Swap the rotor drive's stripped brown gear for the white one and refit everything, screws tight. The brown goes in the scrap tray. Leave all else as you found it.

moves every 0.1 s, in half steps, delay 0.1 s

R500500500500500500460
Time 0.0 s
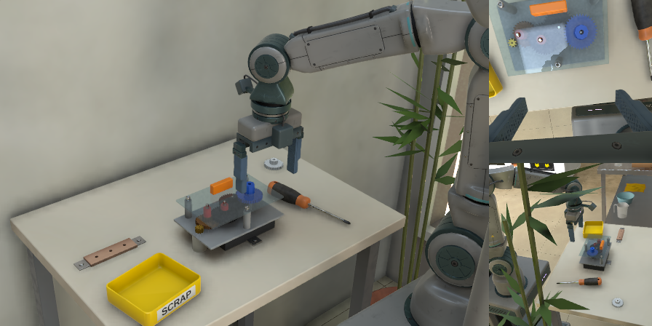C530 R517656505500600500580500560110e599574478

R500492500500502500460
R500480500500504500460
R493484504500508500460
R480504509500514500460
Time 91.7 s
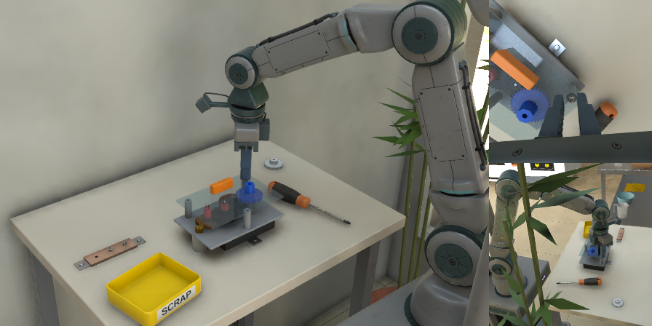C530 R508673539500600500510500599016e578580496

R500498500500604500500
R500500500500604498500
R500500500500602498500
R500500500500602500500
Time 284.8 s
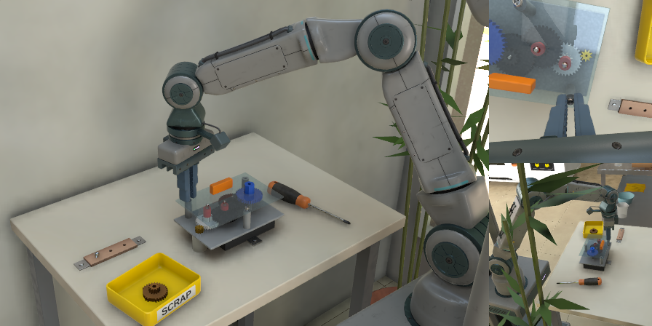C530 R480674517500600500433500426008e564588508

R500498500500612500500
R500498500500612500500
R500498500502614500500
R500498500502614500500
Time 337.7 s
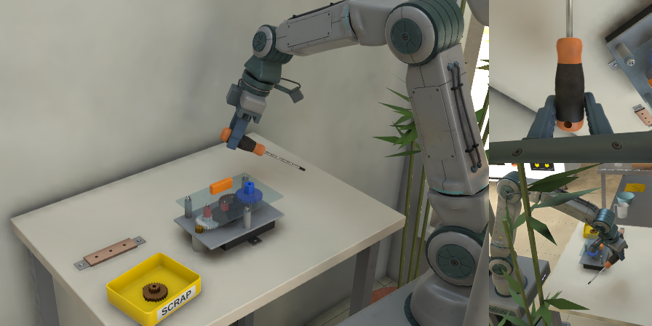C530 R499664559462592496510500400033e577580499

R459462484494482534500
R463462483494484534500
R465464482492486535500
R468466479490488535500
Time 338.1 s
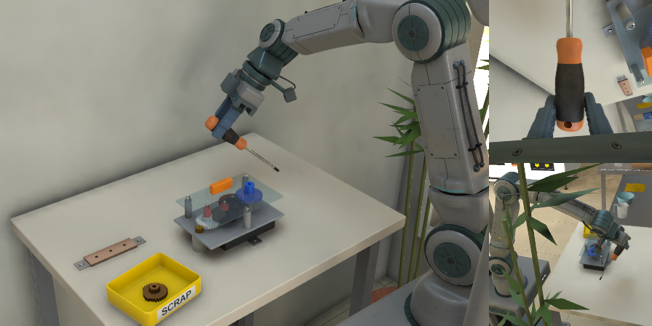C530 R490656555441580486523500403033e580580500

R470468481490490535500
R473470482490492533500
R476474485491492531500
R480482486491492529500
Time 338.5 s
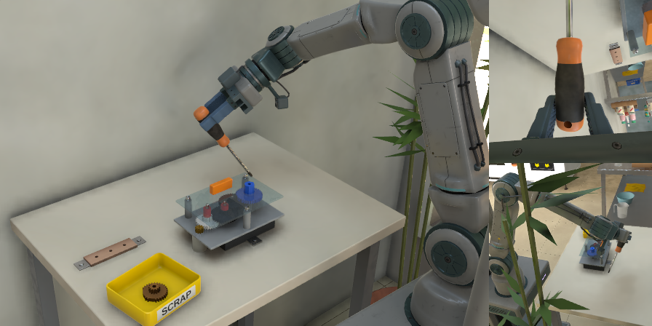C530 R484650551425561476530500405033e582580502

R484488487490494527500
R484494487489496530500
R484498487489496532500
R485500489488496534500
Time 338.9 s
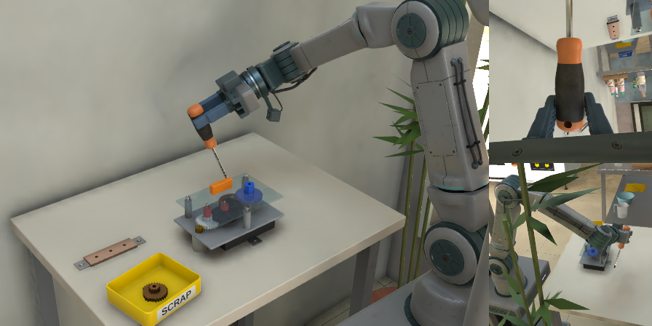C530 R480648548415542469534500406033e581581505

R487502491488496534500
R490506492488498534500
R492506494487498532500
R495506495490498525500
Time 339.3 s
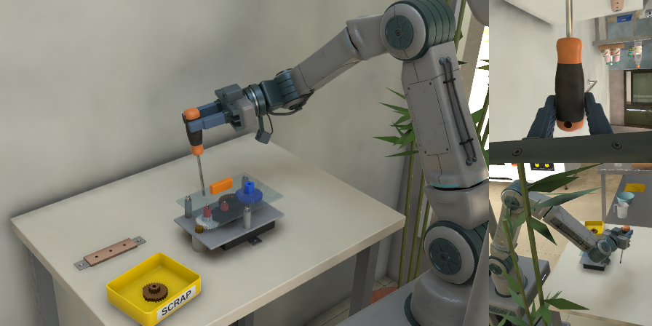C530 R478649546408516464536500407033e578584512

R498504499494498516500
hold
R500500500499500502500
hold
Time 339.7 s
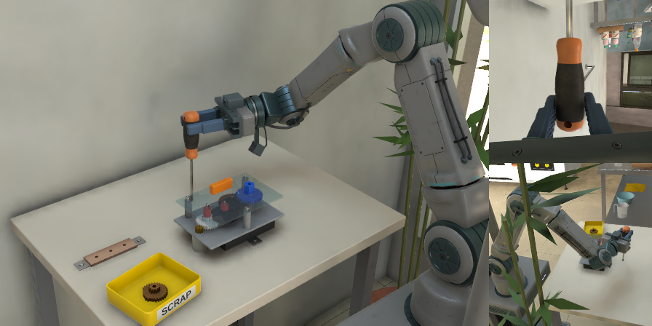C530 R477649546407506463537500407033e576587517

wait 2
R500500500
R500504500
R500506500
R500508500
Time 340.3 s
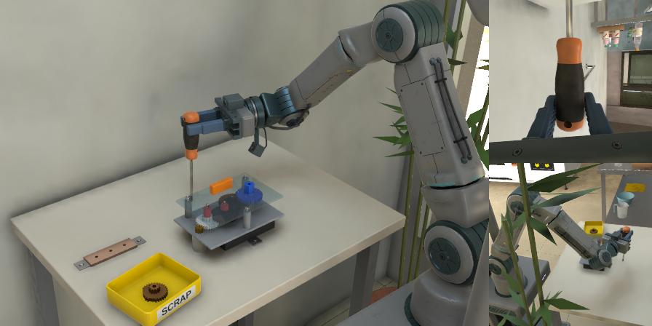C530 R477650546407505463537500407033e576588517

R500508500
R500508500
R500506500
R500500500
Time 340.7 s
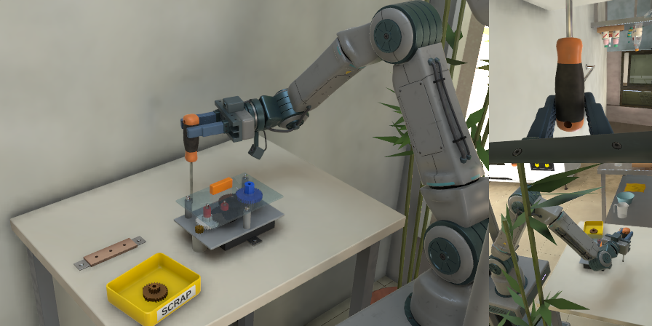C530 R477651546407505463537500407033e575588518

hold
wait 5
R500500498
R499500496
R499500494
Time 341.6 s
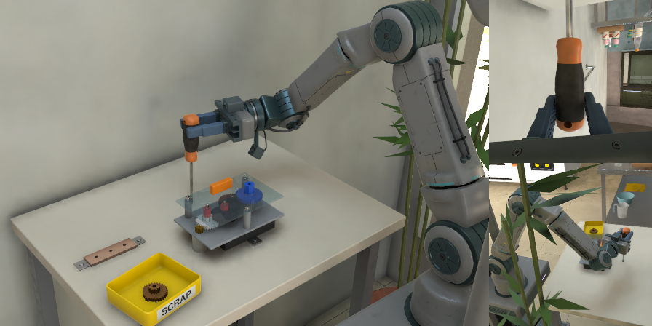C530 R477651546407505463537500407033e575588518

R499502494
R499502494
R499502494
R500502494
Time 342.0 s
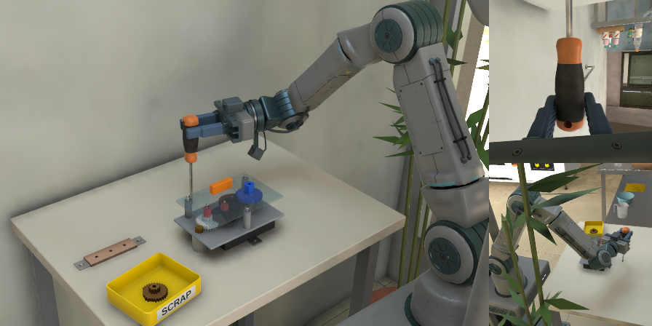C530 R477651545407505463537501407033e575588517

R503504495
R508504498
R520506505
R532508511
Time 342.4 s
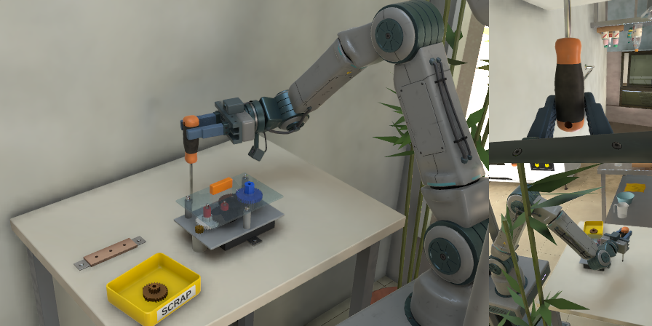C530 R477651544407505463537501407033e575588517

R539512515502500493500
R537514517505500488500
R535516516509500485500
R530516513510500483500
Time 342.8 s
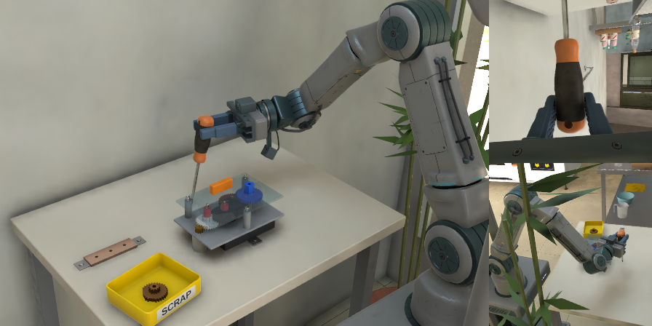C530 R485652546407508463537499407033e578587517

R521514509511500477500
R510512506512502472500
R505510505515502467500
R507510504516500465500
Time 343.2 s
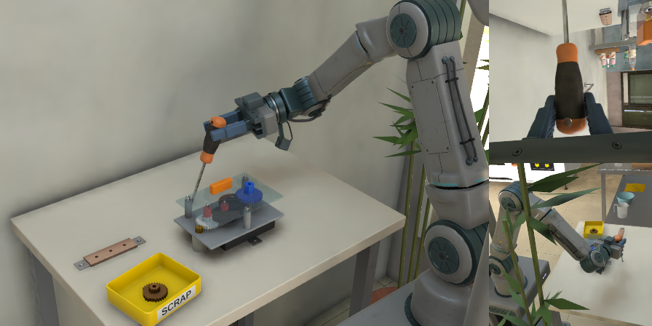C530 R489654548410523464537499407034e581584513

R507510504515500463500
R508510506515502463500
R507510504515500463500
R509508504515500463500
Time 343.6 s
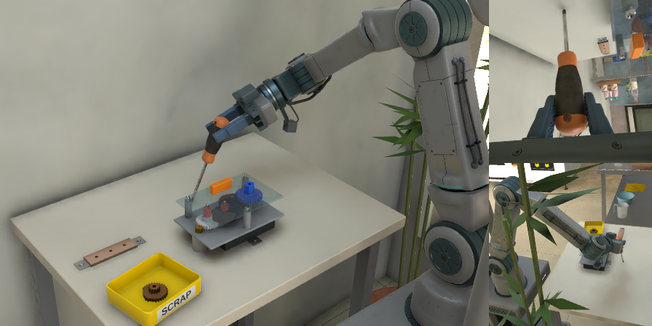C530 R491656549419549468537499407034e583581506

R509508504515500463500
R509506504516500465500
R509506504514500466500
R509506502514500464500
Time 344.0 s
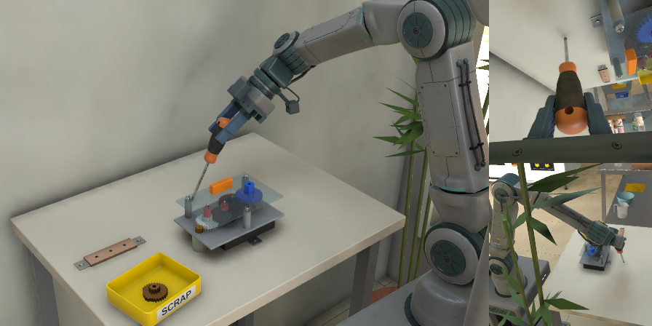C530 R493657550435572474537500407032e582580502

R509506502512500466500
R509506502513500468500
R509506502510500475500
R507504502507500480500
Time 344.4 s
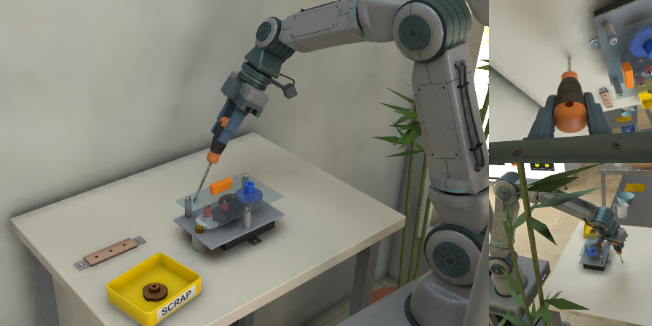C530 R494658550454587482537500407032e580580500

hold
hold
R500504500501500498500
hold
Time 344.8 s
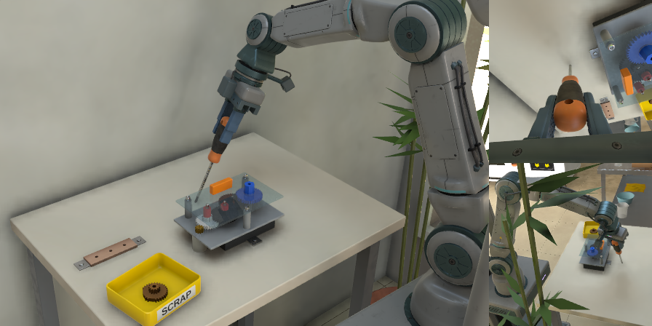C530 R495658551461591485537500407032e578580499

hold
R500492500501496498500
R499480502501492498500
R493472504501484498500
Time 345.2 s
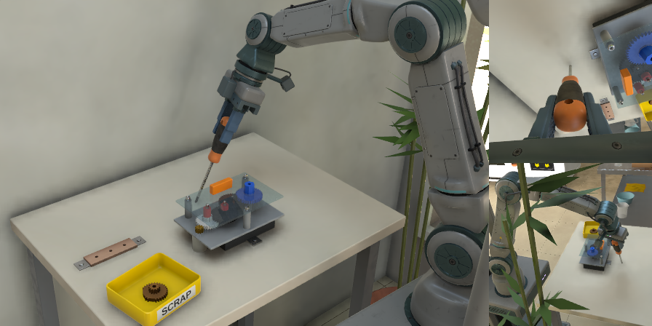C530 R495658551463591485537500407032e578580499

R491474506501474498500
R488476509501466496500
R488474509503464495500
R487472507503464495500
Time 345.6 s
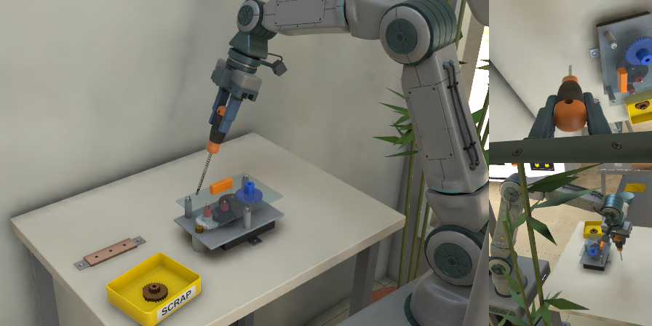C530 R493652552468593480553500415031e575582503

R489472505503462497500
R490474502505462497500
R492474502505462497500
R493472498505464497500
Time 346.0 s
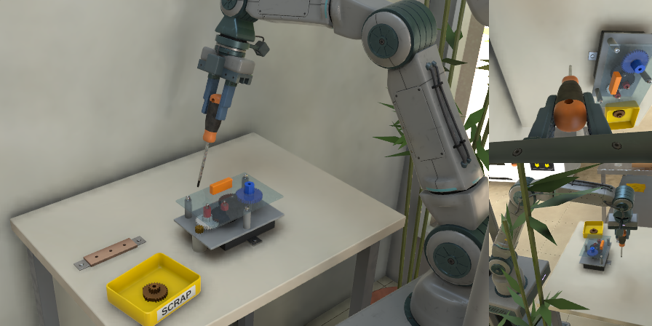C530 R491647553478594475574500433031e569586507

R495476497505464497500
R499476494505462497500
R501478496505462497500
R502478493506462499500
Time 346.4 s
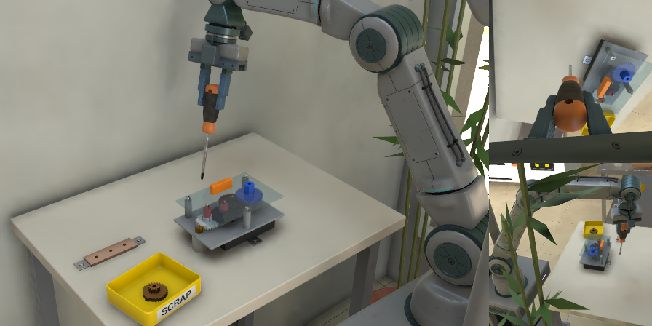C530 R490641553487596474590500456031e565589510

R504480491506464499500
R506482490506464499500
R508482490506462499500
R509482487506462500500
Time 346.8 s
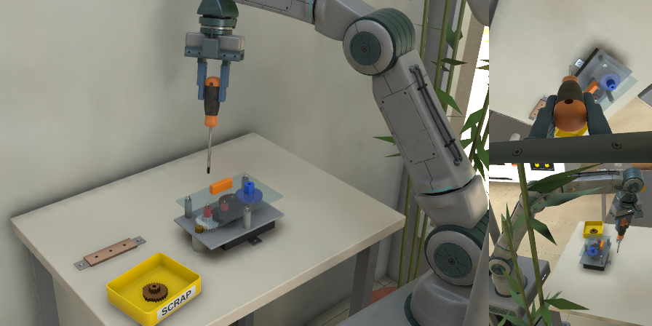C530 R491637551496597476598500482031e563590511

R513484486506464500500
R515486486506464500500
R517488485506462500500
R519488485506462500500
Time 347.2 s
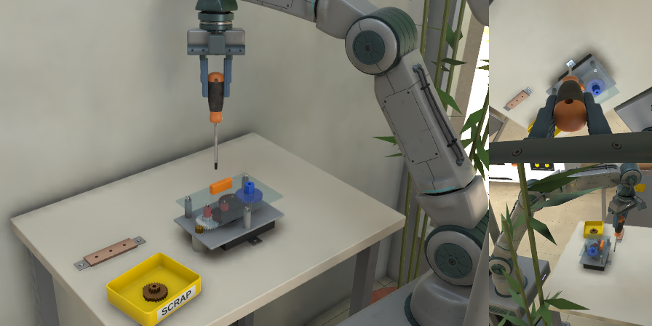C530 R493634548502598480599500510031e564589509

R519488485506462500500
R519488485504464501500
R521488486505464503500
R525488485505464503500
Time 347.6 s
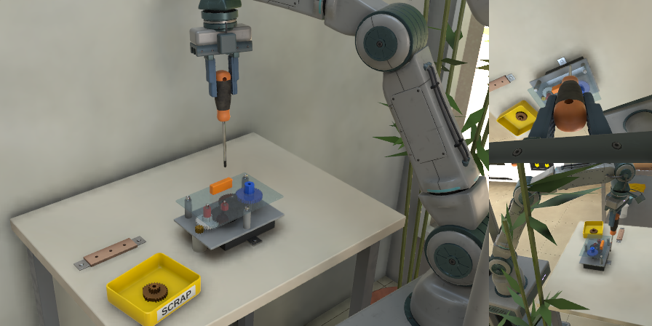C530 R497631545506599486593500537031e567586505

R525488485505462503500
R526492487505462503500
R526496487505464505500
R526502487505464505500
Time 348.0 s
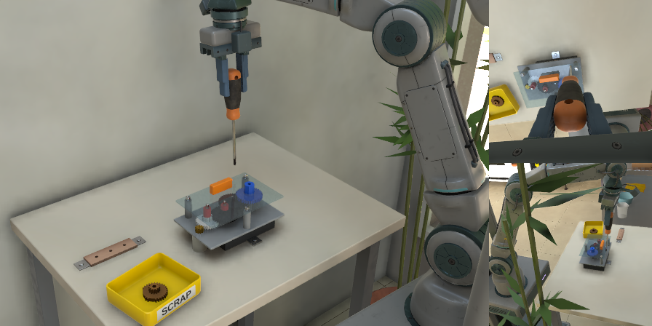C530 R502629542507599491579500562031e573582501

R524506490505466503500
R515510494503474503500
R507508496500484502500
R501504498500492502500
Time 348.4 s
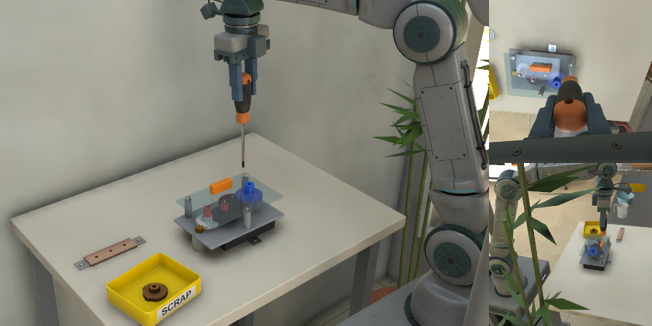C530 R507630540505600496562500579031e580579496

hold
R500500500500500500500
hold
hold
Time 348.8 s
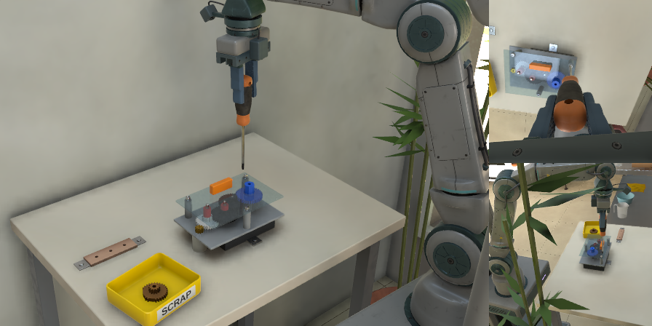C530 R507631540505600497559500581031e580579496

R504506499
R507512496
R507514496
R504512499
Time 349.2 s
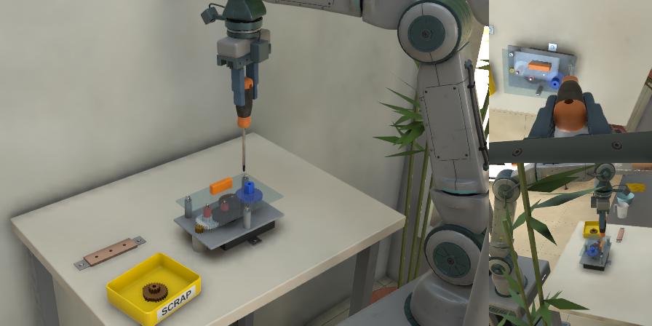C530 R508632540505600497559500581031e581579496

R500512500
R500510500
R500506500500506500500
R500506500500514500500
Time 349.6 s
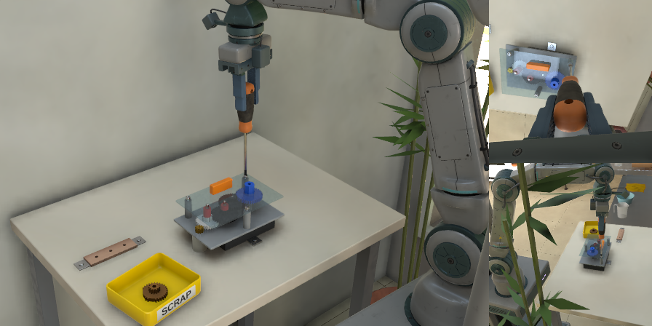C530 R508634539505600497559500581032e581578495

R498506500500522500500
R498506500500526500500
R498506500500530500500
R498506500500536500500
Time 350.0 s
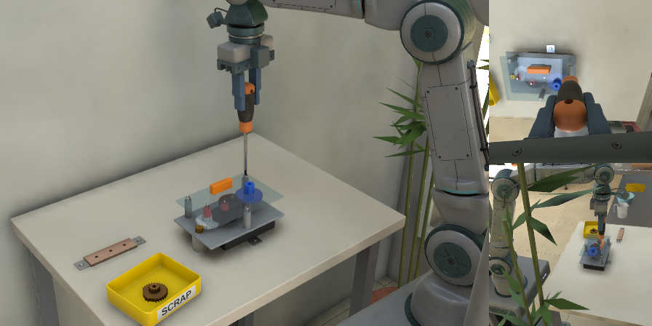C530 R508634539504600496569500572031e581579495

R500506500500538500500
R500506500500538500500
R500506500500538500500
R499506502500538500500
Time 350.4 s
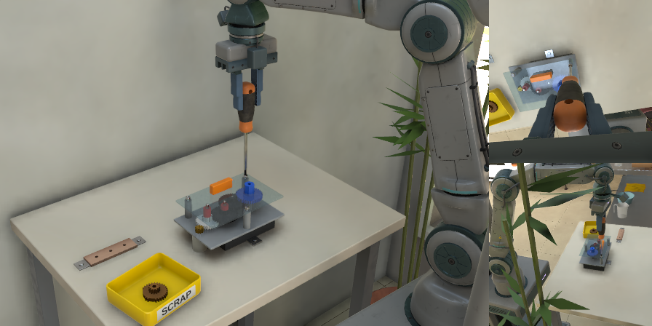C530 R508634539503600495585500552031e581578495

R499506502500538500500
R499506502500538500500
R498506500500540500500
R498506500500540500500
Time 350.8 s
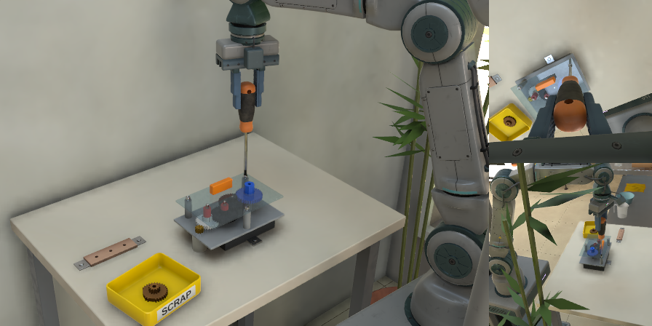C530 R508634539502600495596500529032e582578494

R498506500500536500500
R500506500500532500500
R500506500500526500500
R500506500498522500500
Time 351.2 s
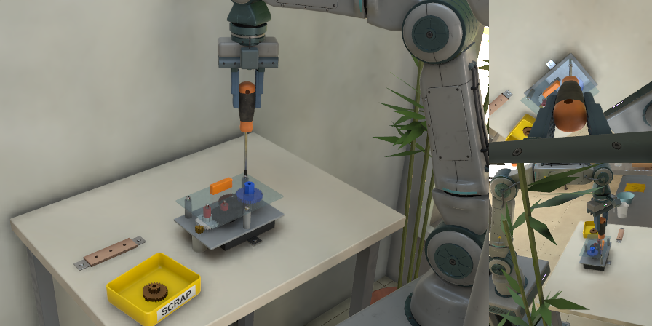C530 R508635539500600495600500505032e582578494

hold
R500506500500508500500
hold
hold
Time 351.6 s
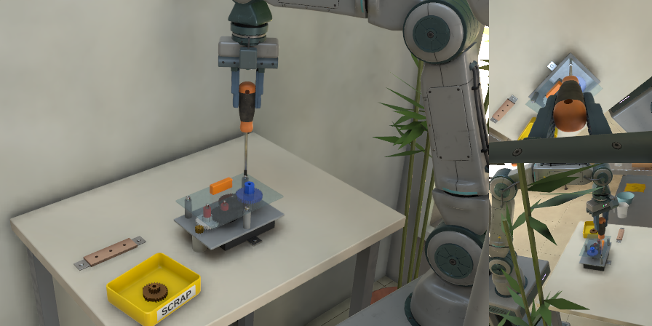C530 R508635539500600494600500497032e582578493

R499492502
R499478502500502500500
R500464500500492500500
R503450497500480502500
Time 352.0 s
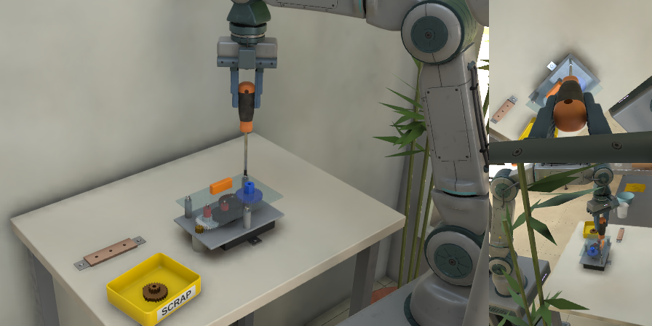C530 R507635539501600494600499496032e582578494

R502460493500470500500
R498472492500466500500
R500472484500464500500
R502472477500462500500
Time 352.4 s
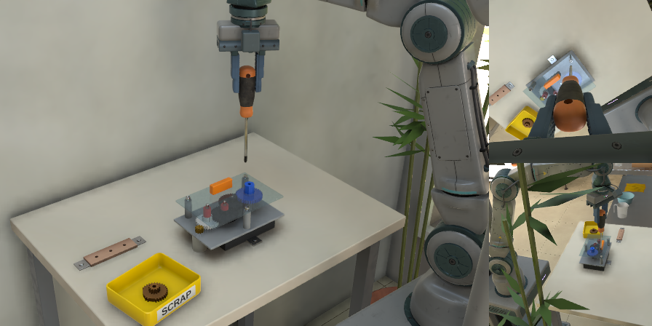C530 R508625538501600494599500516032e581578494

R501482471500462500500
R498492468500464500500
R500498467500464500500
R499504465500464500500
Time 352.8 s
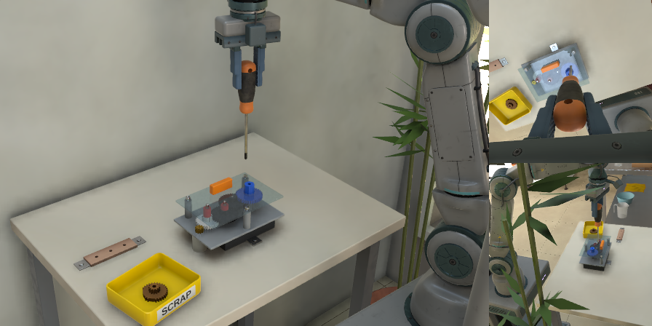C530 R508621532502600495591500542032e583578492

R501510465500464500500
R500512467500464500500
R500514467500464500500
R500514467500464500500
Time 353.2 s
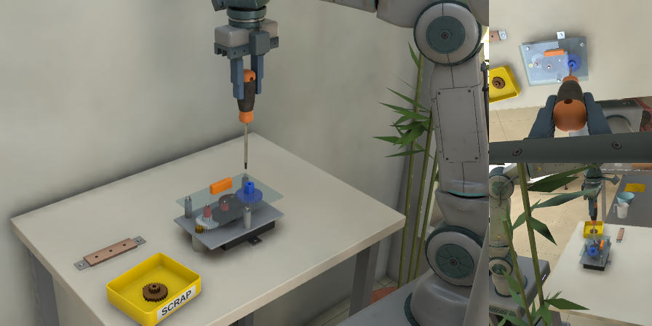C530 R508623525504600496576500565032e585577489

R500514467500464500500
R500514467500464500500
R500514469498464500500
R500514469498464500500
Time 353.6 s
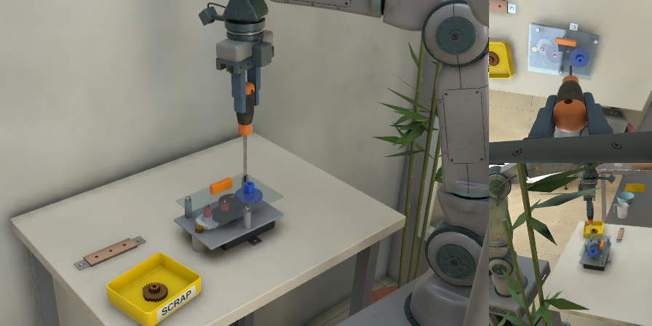C530 R507626518505600497556500583032e587576487

R499514469500466500500
R499514471500470500500
R501510479500476500500
R501506487500484500500
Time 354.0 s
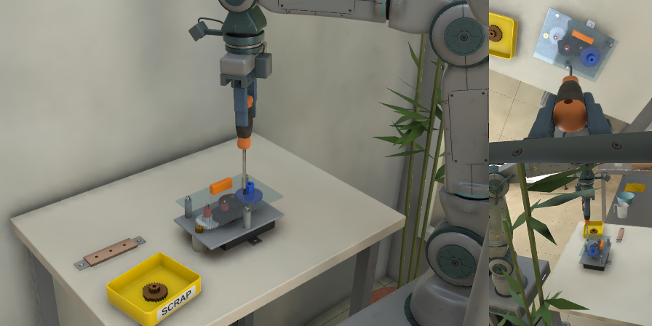C530 R507630511505600498533500594032e589576485

R500502494500492500500
hold
hold
R503506497500498500500
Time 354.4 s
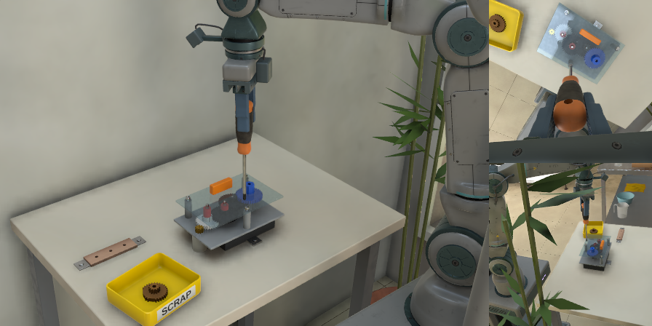C530 R507630509505600498526500597032e589575484

R507514496
R507516496500498500500
R504514499500498500500
R500512500
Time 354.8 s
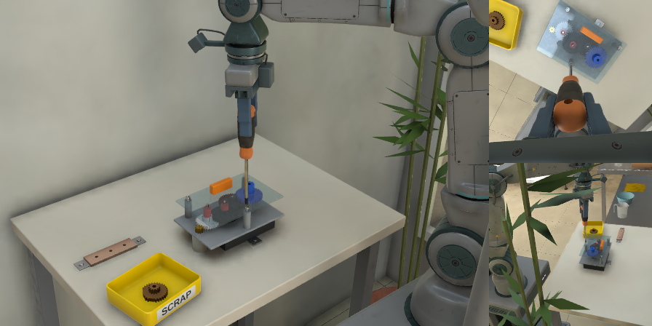C530 R508633509506600498525500597032e590575484

R500510500
R500506500500508500500
R500504500500516502500
R500504500500524500500
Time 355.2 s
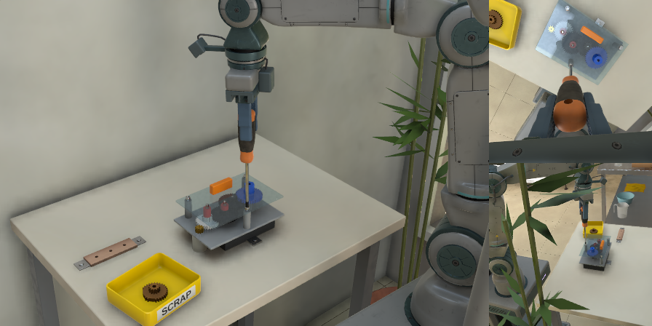C530 R508634509506600499526500597032e590575484

R498504500500530500500
R498504500500536500500
R498504500500538500500
R498504500500540500500
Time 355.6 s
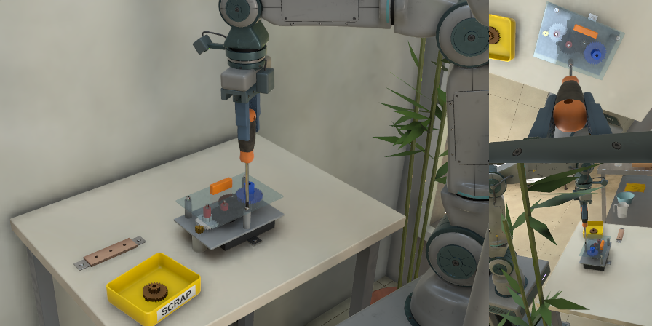C530 R508634509505600498545500589032e590575484

R498504500500540500500
R498504500500540502500
R500504500500542502500
R498504500500542500500
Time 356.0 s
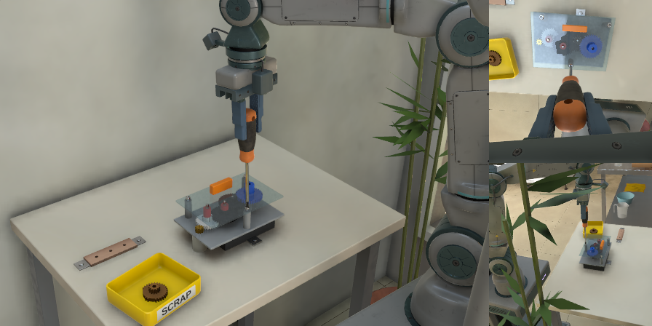C530 R508634509505600496568500573032e590575484

R498504500500540500500
R498504500500538500500
R498504500500536502500
R498504500499530502500
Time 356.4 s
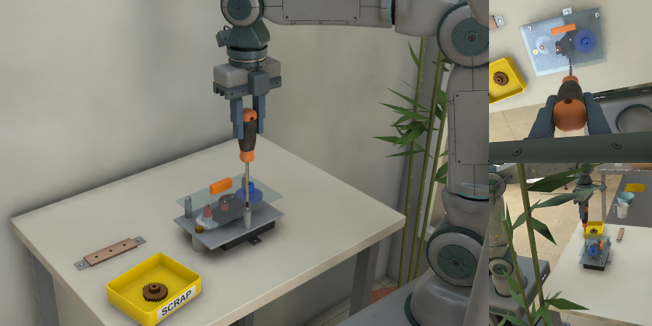C530 R508634509503600496586499551032e591575483

R498504500498522500500
R498504500498514500500
hold
hold
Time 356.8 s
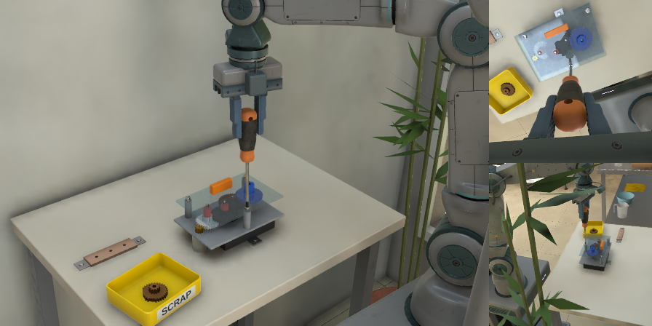C530 R508634509503600495593499538032e591575483

R500504500500506502500
R500504500500512502500
R498504500500520502500
R498504500498524500500
